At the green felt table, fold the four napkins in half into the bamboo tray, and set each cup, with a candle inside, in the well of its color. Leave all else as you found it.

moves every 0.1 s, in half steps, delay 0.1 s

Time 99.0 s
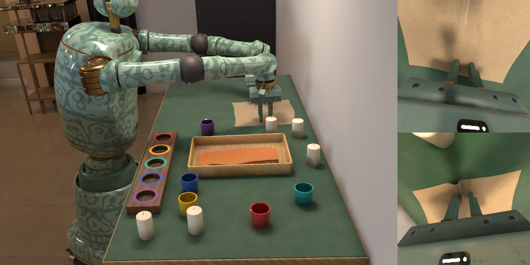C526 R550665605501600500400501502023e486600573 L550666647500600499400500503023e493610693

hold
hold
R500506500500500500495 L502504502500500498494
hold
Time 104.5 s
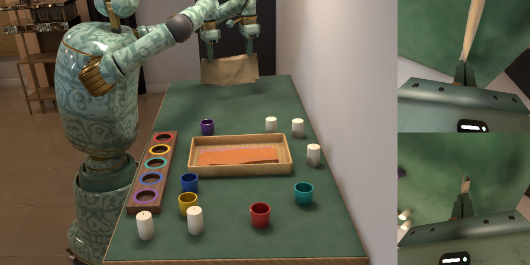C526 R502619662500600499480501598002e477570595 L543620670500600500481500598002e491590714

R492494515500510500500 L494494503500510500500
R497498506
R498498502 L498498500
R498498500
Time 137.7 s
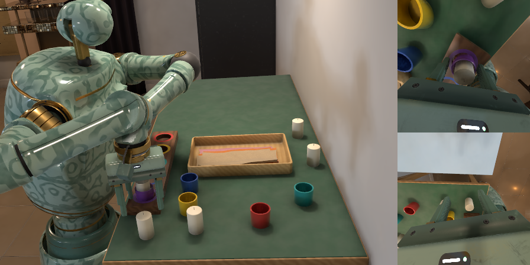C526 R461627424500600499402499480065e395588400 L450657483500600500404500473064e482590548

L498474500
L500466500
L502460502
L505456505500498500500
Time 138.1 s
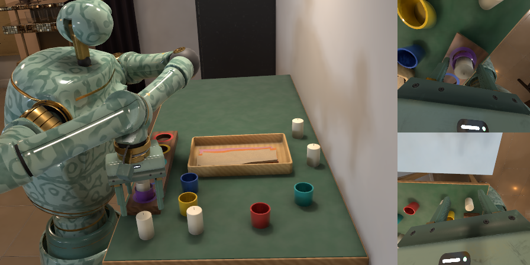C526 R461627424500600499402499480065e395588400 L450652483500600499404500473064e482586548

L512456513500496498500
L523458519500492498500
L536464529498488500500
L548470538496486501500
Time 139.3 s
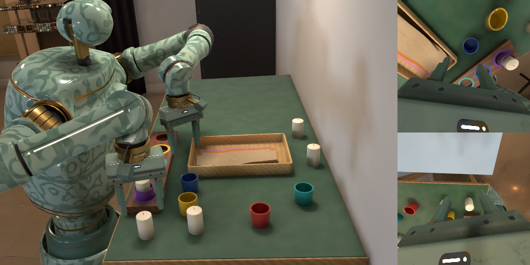C526 R461627424500600499402499480065e395588400 L480636505504600493415500447064e494577582

L578500554495480497500
L576500554497480496500
L576500554497480496500
L578500554495480497500
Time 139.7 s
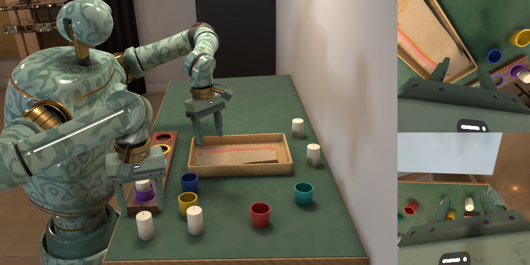C526 R461627424500600499402499480065e395588400 L500637518508599491426500433064e496580596

L578498554495480495500
L578498552497480494500
L578500552497480494500
L578500554497480494500
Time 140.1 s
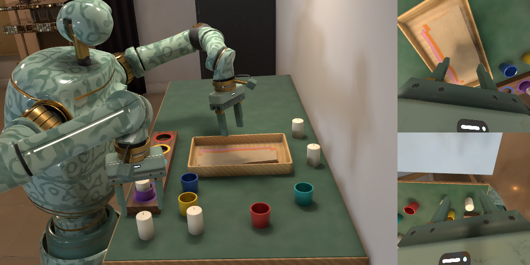C526 R461627424500600499402499480065e395588400 L518637531512599489437499422064e496582608

L578500556497480494500
L578498554497480494500
L578498554497480494500
L578500554499480494500
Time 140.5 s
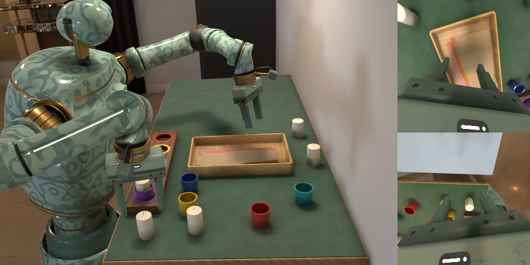C526 R461627424500600499402499480065e395588400 L535637543517598489450499414064e495585615

L580498554499480494500
L578498554499480494500
L572502551497482494500
L567504545497484494500
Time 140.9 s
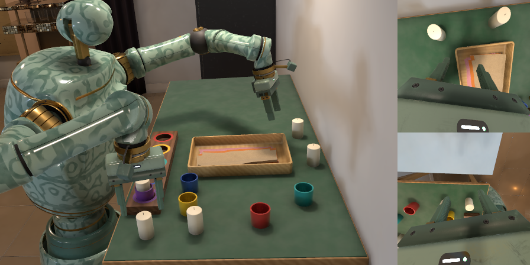C526 R461627424500600499402499480065e395588400 L553637555521597491464500407064e495588616

L557508537499488494500
L546516530501492496500
L538520527500494498500
L531522522500496498500
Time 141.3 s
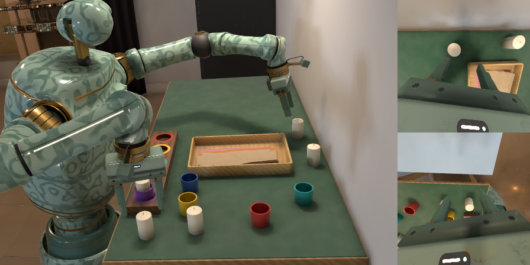C526 R461627424500600499402499480065e395588400 L565640564524597493473500404064e496591615

L524520517500496498500
L520516513
L514512510
L507506507
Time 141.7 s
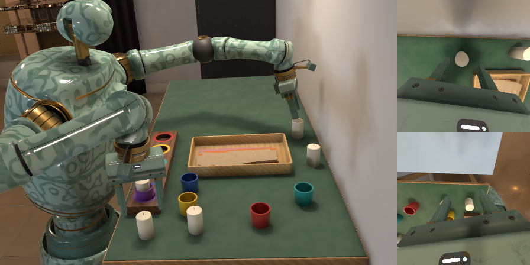C526 R461627424500600499402499480065e395588400 L571645568525597493476499403064e497595612

L503502504
L500500500
hold
hold
L498502500
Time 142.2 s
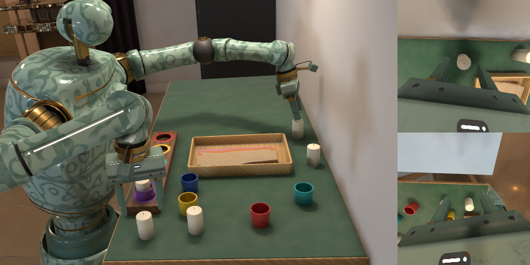C526 R461627424500600499402499480065e395588400 L573646569525597493476499403064e497596612

L498506498
L499514496
L499518496
L500520498
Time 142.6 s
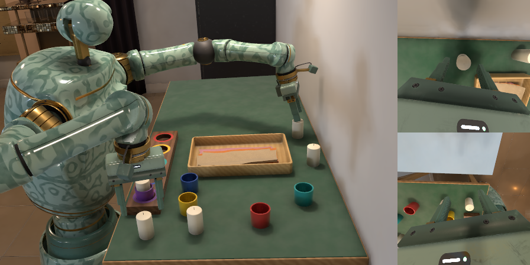C526 R461627424500600499402499480065e395588400 L572648569525597493476500403064e497596611

L498520498
L498518500
L498516500
L500512500
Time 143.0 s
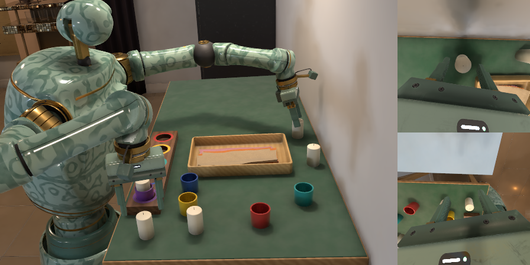C526 R461627424500600499402499480065e395588400 L572652569525597493476500403064e497599611

L500508500
L498504500
hold
hold
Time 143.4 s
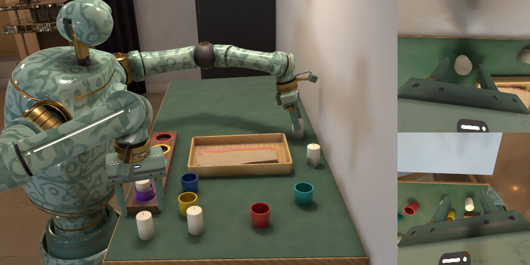C526 R461627424500600499402499480065e395588400 L572655568525597493476500403064e497600611

L500498500500500500494
hold
L498498500500500500494
hold
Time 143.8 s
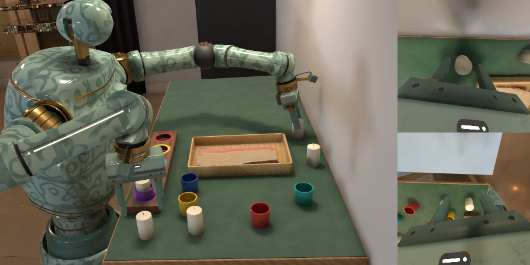C526 R461627424500600499402499480065e395588400 L573655568525597493476500403058e497600611

L500498500500500500494
L500498500
L498500500500500500494
hold
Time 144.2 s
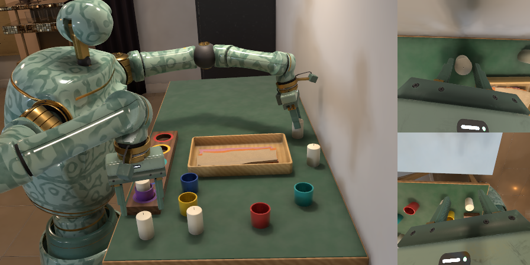C526 R461627424500600499402499480065e395588400 L573655568525597493476500403046e497600611

L498498500500500500494
L500498500
L500498500500500498494
hold
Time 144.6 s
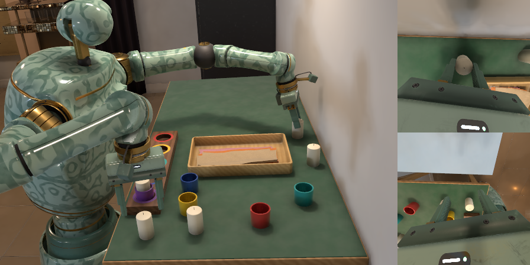C526 R461627424500600499402499480065e395588400 L572655568525597493476500403037e497600611

hold
hold
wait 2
L498492500
L498486500
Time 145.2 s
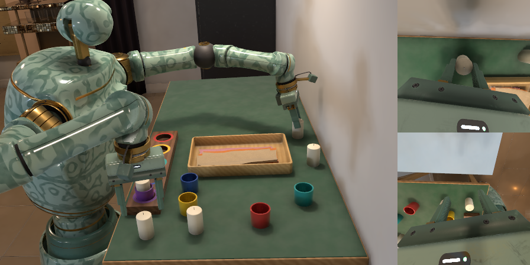C526 R461627424500600499402499480065e395588400 L572655568525596493476500403037e497600612

L498476500
L496466501
L492456497
L485454494
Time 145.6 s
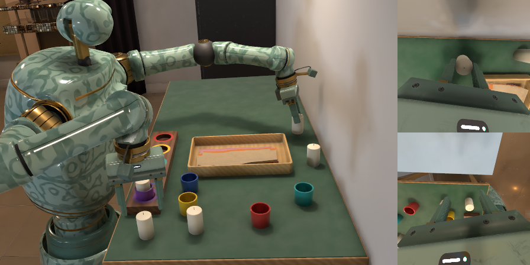C526 R461627424500600499402499480065e395588400 L572649568526596493476500403037e497598612

L476456485500504502500
L468460476500506502500
L457466467500508500500
L448474461500508500500
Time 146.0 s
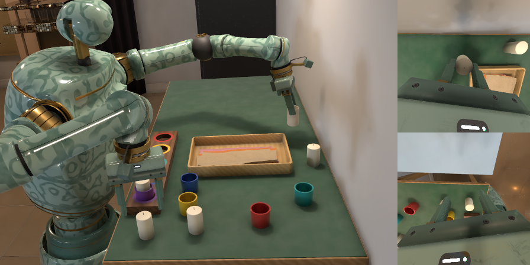C526 R461627424499600499402499480065e395588400 L567640564525596493473500404037e496593614

L441482455500510502500
L437488452500512502500e495482507
L434494448500512502500e496484503
L430498447500512502500e498486498
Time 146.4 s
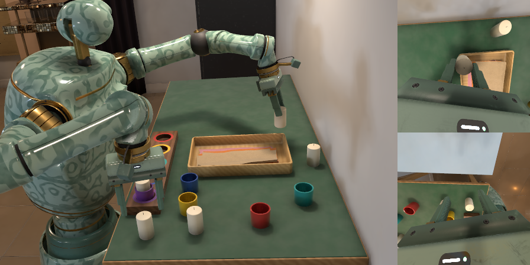C526 R461627424499600499402499480065e395588400 L554636554525596491465500406037e495589616

L430498447500514500500
L430498447500514500500
L430500447498514502500
L430500447498514502500
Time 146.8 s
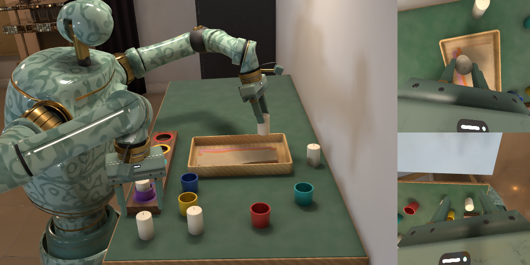C526 R461627424500600499402499480065e395588400 L539636542524596489456500410037e495586615

L430498447500514502500
L430498447500514500500
L430500447500514500500
L430500447500512500500
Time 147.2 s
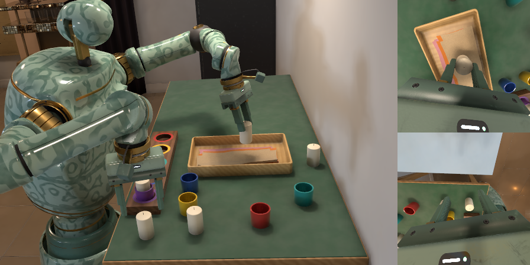C526 R461627424499600499402499480065e395588400 L524636530522596486446500416037e496584610

L430498447500512502500
L430498447500514502500
L430500449500514500500
L432500449500514500500
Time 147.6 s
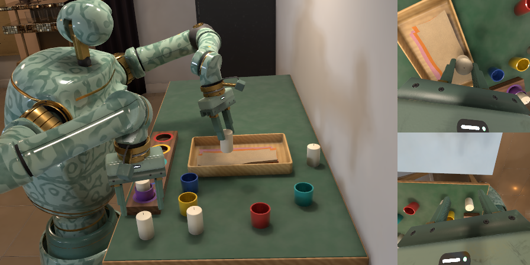C526 R461627424499600499402499480065e395588400 L508636518520597484438500421037e496581601

L432498449500514500500
L432498449498512500500
L439502452498512500500
L446506457500512500500
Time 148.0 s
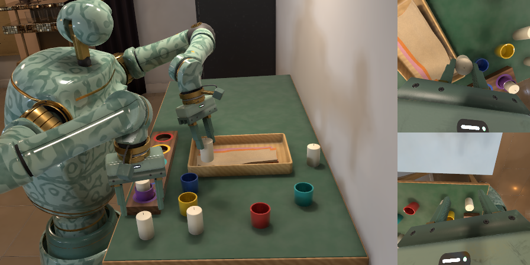C526 R461627424499600499402499480065e395588400 L495636508519597482432500427037e495578589

L453508464500510500500
L459510469500508500500
L468512476
L476512483498504500500
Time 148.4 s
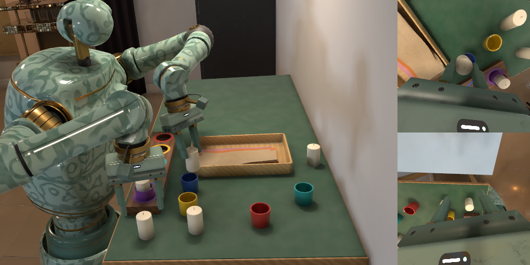C526 R461627424500600499402499480065e395588400 L483638498518597481426500433037e494578579

L485508490498504500500
L491502495
L495500497
hold
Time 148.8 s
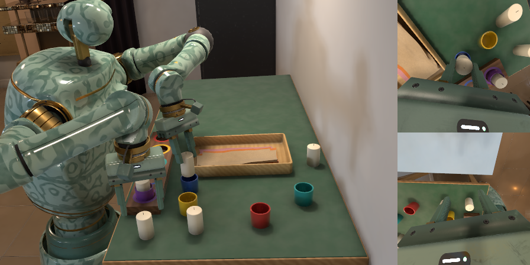C526 R461627424500600499402499480065e395588400 L481640496517596480425500434037e493579576

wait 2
L500500500
L500502500
L500504500
L500506498
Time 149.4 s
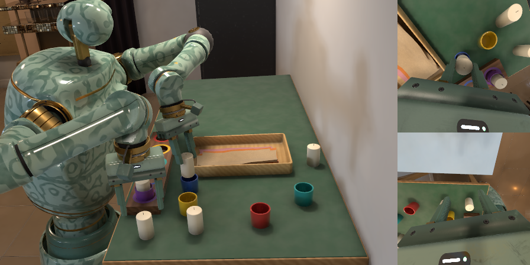C526 R461627424500600499402499480065e395588400 L481640496517596480425500434037e493579576

L500508498
L500508500
L498508502
L498508502
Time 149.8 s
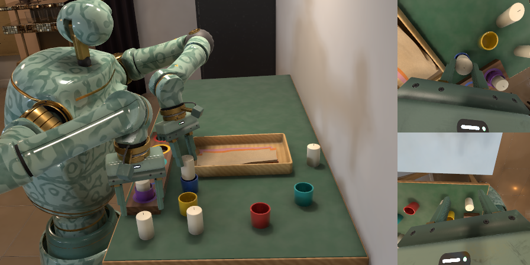C526 R461627424500600499402499480065e395588400 L481642495517596480425500434037e494580575

L498506500
L498504500
hold
hold
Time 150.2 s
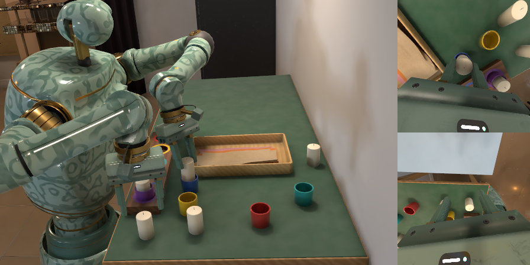C526 R461627424500600499402499480065e395588400 L481644495517596480425500434037e494581575

hold
L500502500
L500508500
L498516502
L498522502
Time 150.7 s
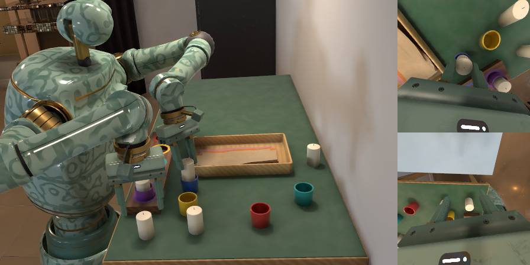C526 R461627424500600499402499480065e395588400 L481645495517596480425500434037e494582575

L500524500
L498522500
L498516500
L498512500
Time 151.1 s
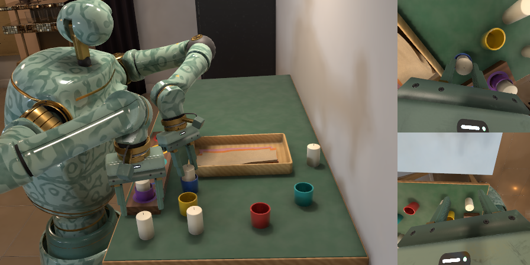C526 R461627424500600499402499480065e395588400 L481650495517596480425500434037e495585575

L500508500
hold
L500500502
hold
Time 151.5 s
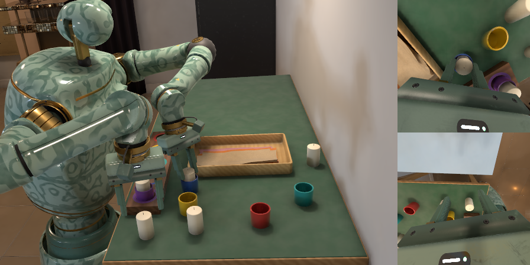C526 R461627424500600499402499480065e395588400 L481652495517596480425500434037e495587574

hold
L498498500
L498498500500502500527
hold
hold
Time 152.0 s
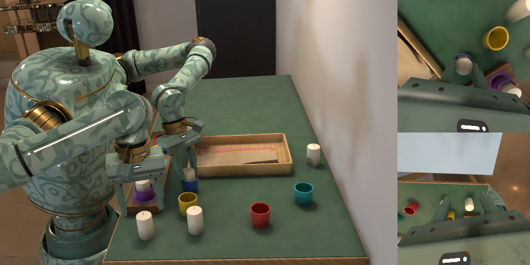C526 R461627424500600499402499480065e395588400 L481652495517596480424500434041e495587574

hold
L500500500
L500504500505500503500
L498508500507502507500
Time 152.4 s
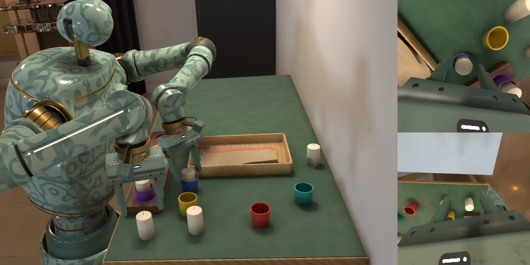C526 R461627424500600499402499480065e395588400 L481653495517597480424500435064e495587574

L498512502512506511500
L500518502516508512500
L500520502518508514500
L500518502518506514500
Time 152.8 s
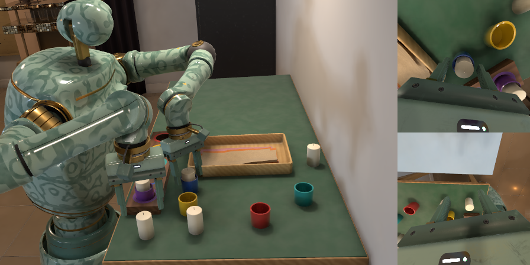C526 R461627424500600499402499480065e395588400 L481656496508599490421500438064e495589572

L500514502515506510500
L500510502511504507500
L500504500505502503500
hold
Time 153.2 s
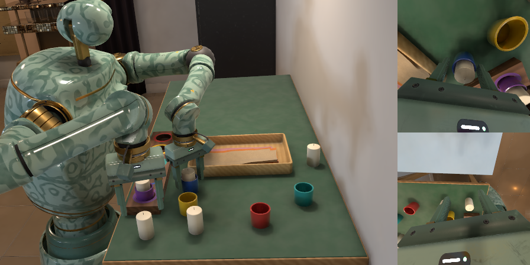C526 R461627424500600499402499480065e395588400 L481659496500600500419500441064e494592567

hold
L498498502500500500494
hold
L500498500500500500494
L500498500500500500494
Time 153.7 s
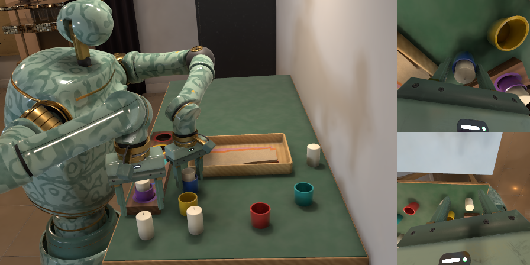C526 R461627424500600499402499480065e395588400 L481659496500600500419500441058e494592567

L498500500500500498494
L498500500500500498494
hold
hold
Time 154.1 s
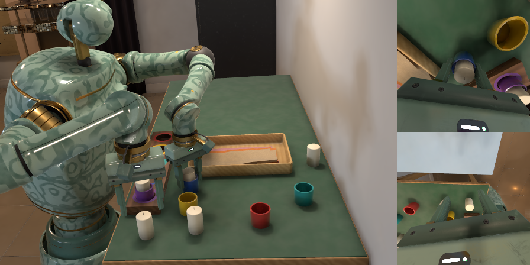C526 R461627424500600499402499480065e395588400 L481659496500600500419500441049e493592567

L500500500500500500494
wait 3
L498496500
L500490500
L500480500
L498472502
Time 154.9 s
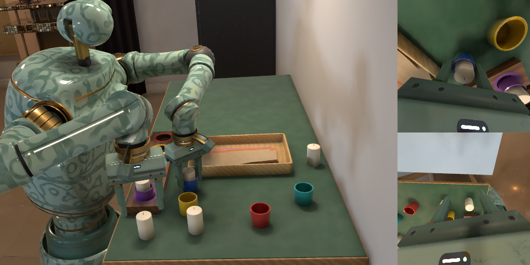C526 R461627424499600499402499480065e395588400 L481658496500600500419500441049e493591567

L494466503
L490462503500502500500
L483466506500504500500
L473470510500506500500
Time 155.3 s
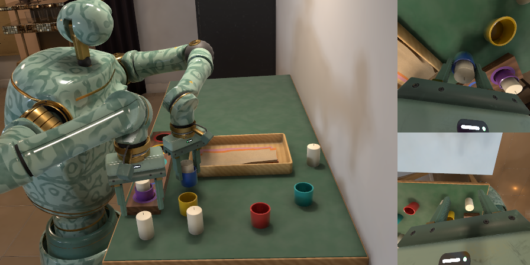C526 R461627424500600499402499480065e395588400 L480652496500600500419500442049e493586568

L459476512500510502500
L450484515500514502500
L442492518500516500500e498494500
L440494518500516500500e497496496
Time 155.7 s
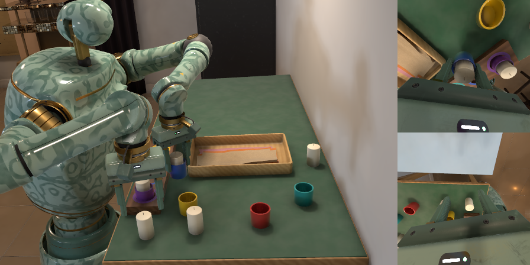C526 R461627424500600499402499480065e395588400 L472647499500600500414500448049e492582569

L440498518502516500500
L444504518502514500500
L452508517500512502500
L461512513500510502500
